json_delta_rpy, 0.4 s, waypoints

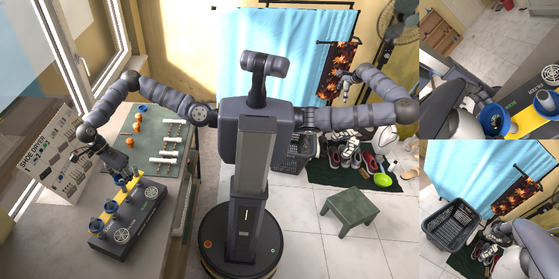R 411 -459 262, 0 0 -100, 100 0 0, 96, tips 15 -12 123, 21 106 124, 4 106 125, -13 107 122, -28 104 102. L -198 520 218, 0 0 -100, 29 96 0, 48, tips 15 -15 124, 24 -78 125, 6 -78 125, -10 -42 56, -22 -42 51. Base. Camera -861 75 1113, 71 9 -70, 11 -99 -1

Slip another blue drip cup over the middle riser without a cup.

{"right": {"position": {"x": 0.1, "y": -0.1, "z": -0.1}}, "left": {"position": {"x": 0.2, "y": 0.6, "z": -9.6}, "grip": 0.34, "thumb": {"thumb_x": 1.0, "thumb_y": -21.3, "thumb_z": -4.1}, "index": {"index_x": -1.1, "index_y": 12.1, "index_z": -1.8}, "middle": {"middle_x": -0.6, "middle_y": 11.0, "middle_z": -2.8}, "ring": {"ring_x": -0.5, "ring_y": 0.5, "ring_z": 0.6}, "little": {"little_x": 0.7, "little_y": 0.8, "little_z": 0.6}}, "base": {"forward": 0.2, "left": 0.0, "turn_left": 0.0}}
